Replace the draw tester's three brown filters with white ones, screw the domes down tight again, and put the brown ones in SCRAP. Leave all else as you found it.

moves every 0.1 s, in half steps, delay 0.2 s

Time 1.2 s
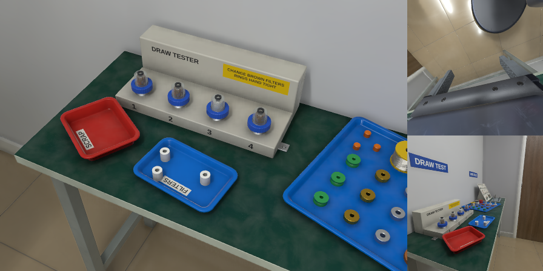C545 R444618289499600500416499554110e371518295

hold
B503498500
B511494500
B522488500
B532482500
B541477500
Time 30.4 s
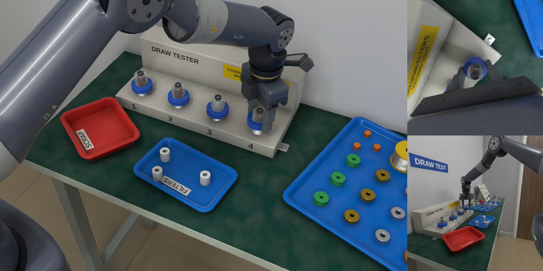C545 R530667426500600500544500410049e474563380

R496498498500500500507
R498498499
hold
R501496498
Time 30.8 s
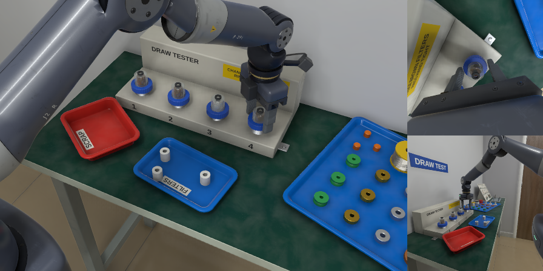C545 R530667426500600500545500411056e473563380

R500486496
R500480496
R499480497
R498484499
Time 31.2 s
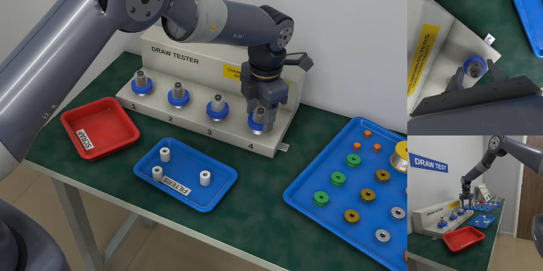C545 R530666425500600500545500411056e473563380

hold
hold
hold
hold
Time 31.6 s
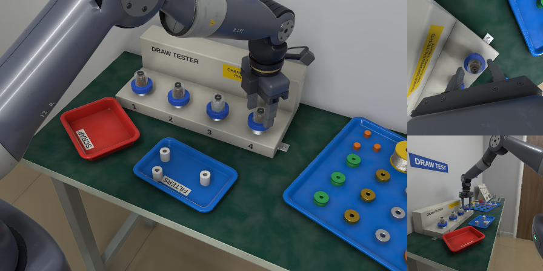C545 R530663425500600500545500411056e473561379

R499498497500500500472
hold
hold
hold
hold
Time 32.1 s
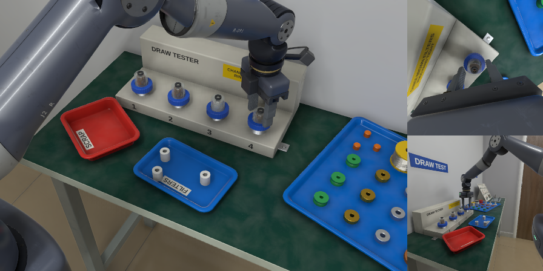C545 R530663425500600500545500411050e473561379

hold
hold
R501494498500500500496
R501486498
R501474498
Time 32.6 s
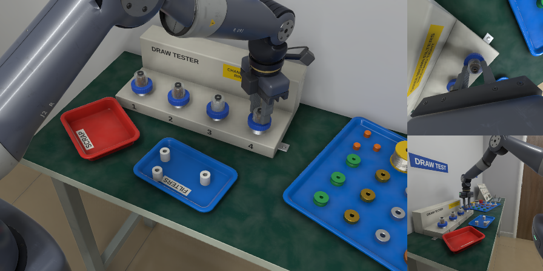C545 R530663425500600500545500411031e473561379

R498466499
R498458499
R497452501
R489454521500496500500
